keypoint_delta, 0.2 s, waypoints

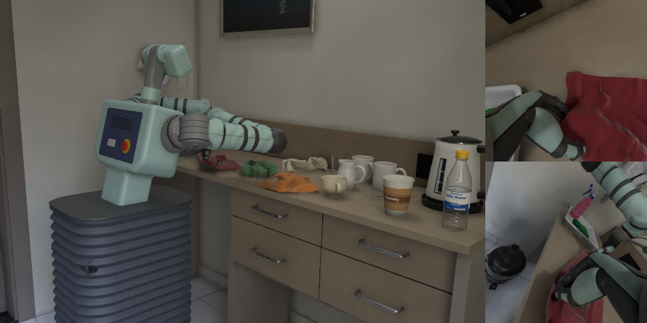R -148 363 1874, -1 100 2, -38 -3 93, 0, tips 12 32 104, 18 40 105, 4 39 106. L -162 384 2103, -8 82 -57, -12 -58 -81, 50, tips 13 -8 104, 18 -70 105, 4 -70 106. Base. Camera 1259, 0 20 98, 100 -2 0

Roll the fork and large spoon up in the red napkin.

R500500500t505526488i497482490m500489494 L501499487500502504499497496t500500500i500500500m500500500 B500500500
